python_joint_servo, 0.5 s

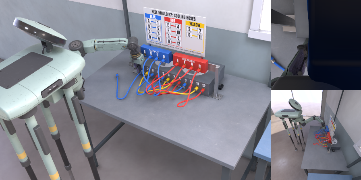R joints -44 102 88 103 -92 -83 -60, 766 -74 65, 20 0 -98, 0 -100 0, 23. Torso joints 612. Base. Camera -606 -1146 1210, 61 51 -60, 57 -81 -11
arm.servo_j([-0.763, 1.774, 1.539, 1.797, -1.606, -1.456, -1.047])
arm.gripper.move(0.023)
torso.move(0.612)
base.move(0.000, 0.000, 0.000)

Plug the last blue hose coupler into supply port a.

arm.servo_j([-0.775, 1.795, 1.504, 1.806, -1.630, -1.484, -1.063])
arm.gripper.move(0.030)
